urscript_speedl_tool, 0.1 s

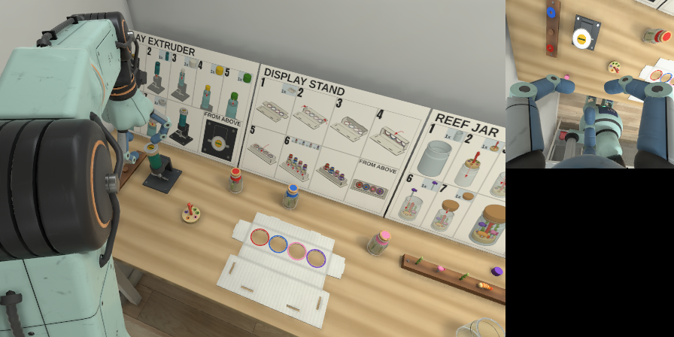R -225 532 469, 0 100 0, 81 0 -59, 47, tips 0 -32 133, 27 16 132, -28 16 132. Base. Camera 755, 3 79 61, 100 -4 0

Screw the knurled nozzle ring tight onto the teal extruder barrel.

halt
